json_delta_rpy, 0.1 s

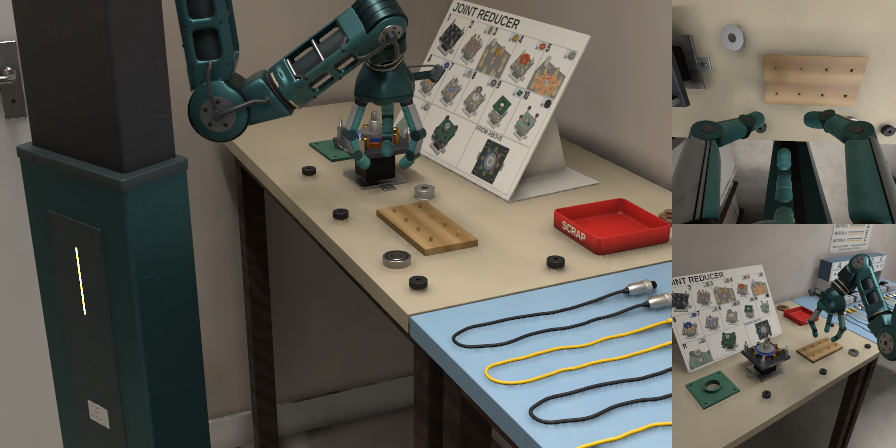R 299 -155 966, 1 1 -100, -83 -56 -1, 54, tips 0 -35 152, 31 18 152, -30 18 153. Base. Camera -900 -1110 1477, 69 61 -38, 65 -76 -3

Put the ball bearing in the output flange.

{"arm": {"position": {"x": -15.7, "y": -15.4, "z": -4.6}, "rotation": {"roll": -0.3, "pitch": -0.3, "yaw": -3.1}}}
